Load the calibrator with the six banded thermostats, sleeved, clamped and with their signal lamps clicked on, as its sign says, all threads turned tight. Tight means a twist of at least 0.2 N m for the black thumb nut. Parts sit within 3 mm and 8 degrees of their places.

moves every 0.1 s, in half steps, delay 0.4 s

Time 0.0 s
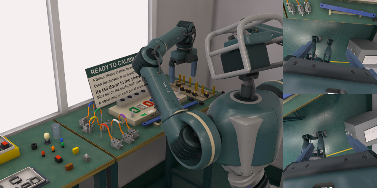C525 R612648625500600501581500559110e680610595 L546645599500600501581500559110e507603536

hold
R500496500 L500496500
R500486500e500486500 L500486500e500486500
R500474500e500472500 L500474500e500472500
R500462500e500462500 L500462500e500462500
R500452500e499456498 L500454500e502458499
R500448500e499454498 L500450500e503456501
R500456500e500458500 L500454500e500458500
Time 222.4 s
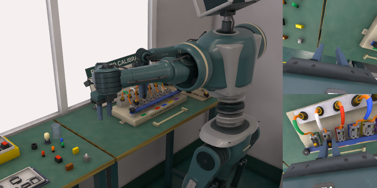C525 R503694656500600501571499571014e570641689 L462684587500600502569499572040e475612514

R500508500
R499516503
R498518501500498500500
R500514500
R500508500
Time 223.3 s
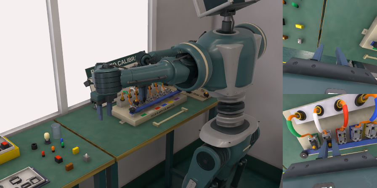C525 R503697656500600501569499572014e570642689 L462684587500600502569499572040e475612514

R500524500
R500534500e505522493
R500544500
hold
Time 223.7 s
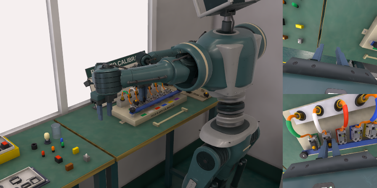C525 R503698656500600501569499572014e570642689 L462684587500600502569499572040e475612514

R501544502
hold
hold
R500528500
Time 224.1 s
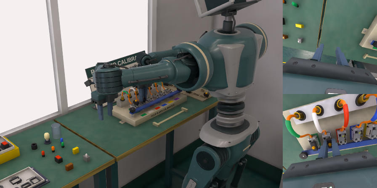C525 R503698656499600501569499572014e570643688 L463684587499600502569499572040e475611514

R500514500
R500506500
R500500500
R500496500
hold
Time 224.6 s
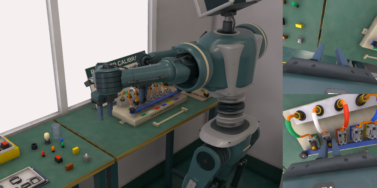C525 R503698656500600501569499572014e570643688 L463684587500600502569499572040e475612514

hold
R500496500500500500515
hold
hold
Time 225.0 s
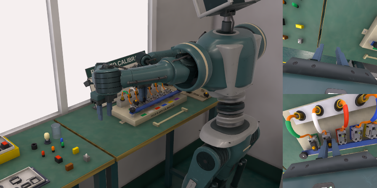C525 R503698656500600502569499572014e570643689 L462684587500600502569499572040e475612514

hold
hold
R500502500
hold
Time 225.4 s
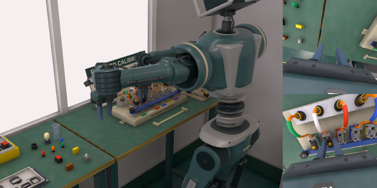C525 R503697656500600502569499572029e570643689 L462684587500600502569499572040e475612514

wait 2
R500476500
R506452504
R525450523
R546464542500502500503
R563480558
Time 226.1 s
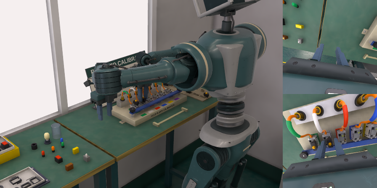C525 R503697656500600502569499572029e570643689 L462684587500600502569499572040e475612514

R573494564
R576502567
R576502567e588504541
R576500567
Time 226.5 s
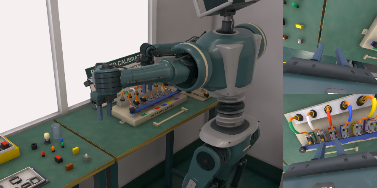C525 R512687664499600502570499571032e579638697 L462684587500600502569499572040e475612514

R576500567
R574500566
R574500566
R575502568
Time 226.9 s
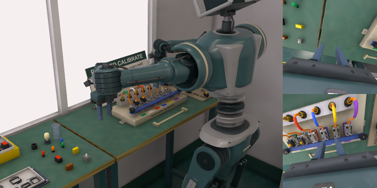C525 R529687679500600501570499571032e598638707 L462684587500600502569499572040e475612514

R576502567500502500500
R575504565
R574510566
R566526560
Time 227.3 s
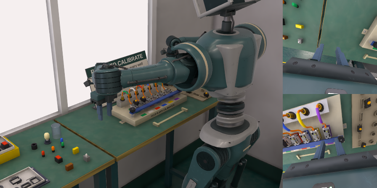C525 R546687694500600501570499571032e619636711 L462684587500600502569499572040e475612514

R558542553
R541554537
R525560523
R513552512
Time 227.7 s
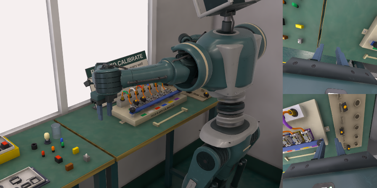C525 R562690708499600501571500571032e637633710 L462684587500600502569499572040e475612514

R504536504
R500518500
hold
hold
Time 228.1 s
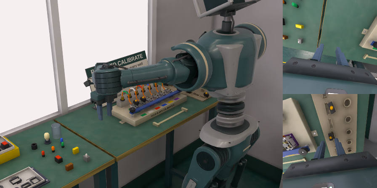C525 R569700714500600501571500571032e642634709 L462684587500600502569499572040e475612514

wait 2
R501518497
R501538497499500498500
R502542499
R500530500
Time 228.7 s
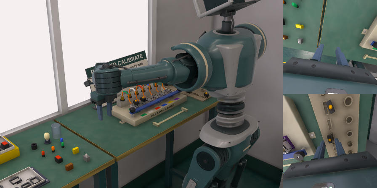C525 R569704714500600501571499571032e642635708 L462684587500600502569499572040e475612514

R500516500
hold
hold
R500500500500500500468
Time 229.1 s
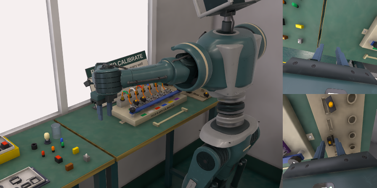C525 R569711714501600501571499571032e641638708 L462684587500600502569499572040e475612514

hold
hold
hold
hold
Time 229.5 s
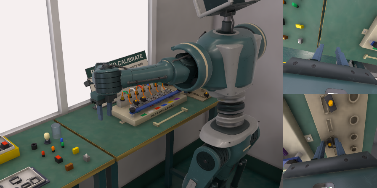C525 R569712714501600501571499571031e641638708 L462684587500600502569499572040e475612514

hold
hold
hold
R499476498
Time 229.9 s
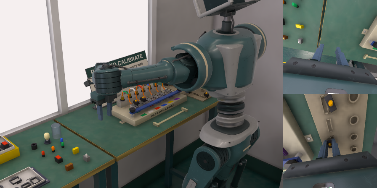C525 R569712714501600501571499571014e641638708 L462684587500600502569499572040e475612514

R496450497
R492434493
R484430486
R471432474
R457442464
R442458451
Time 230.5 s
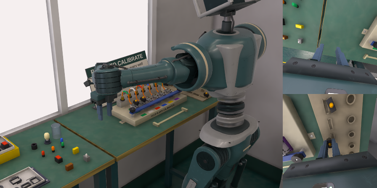C525 R568703713500600501571499571014e642635708 L462684587500600502569499572040e475612514

R430472441
R425486435
R425496435
R423500436
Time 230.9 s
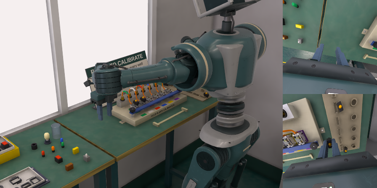C525 R559691705501600501571499571014e633634711 L462684587500600502569499572040e475612514

R424500433501498502500
R424500433
R422500434
R422500434
